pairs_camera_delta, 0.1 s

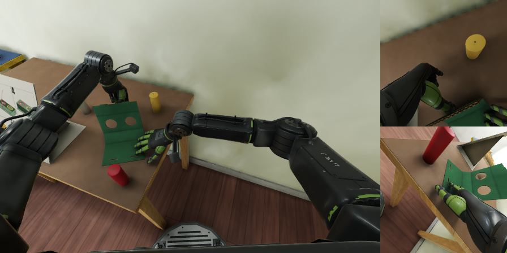R -109 103 657, 8 52 85, -99 -1 11, 49, tips 69 88 87, 34 145 94, 5 157 97, -23 148 93, -49 123 83. L -277 -71 694, 8 90 42, 16 41 -90, 60, tips 16 4 125, 15 -97 126, 6 -44 74, -10 -41 66, -22 -39 60. Base. Camera 574, 0 -62 -79

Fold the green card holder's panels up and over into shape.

R: position x=+5 y=+6 z=+6 rotation rx=-0.5 ry=+2.7 rz=-1.8 grip=-15 thumb thumb_x=+0 thumb_y=+0 thumb_z=+0 index index_x=+2 index_y=+1 index_z=-2 middle middle_x=+0 middle_y=-13 middle_z=+15 ring ring_x=+1 ring_y=+1 ring_z=-1 little little_x=-1 little_y=+1 little_z=-2 | L: position x=+1 y=+25 z=-26 rotation rx=-9.6 ry=+1.9 rz=-0.9 grip=+11 thumb thumb_x=+0 thumb_y=+9 thumb_z=-2 index index_x=+0 index_y=-8 index_z=-3 middle middle_x=+0 middle_y=+0 middle_z=+1 ring ring_x=+0 ring_y=+0 ring_z=+0 little little_x=+0 little_y=+0 little_z=+0 | base forward=+0 left=+0 turn_left=+0.0
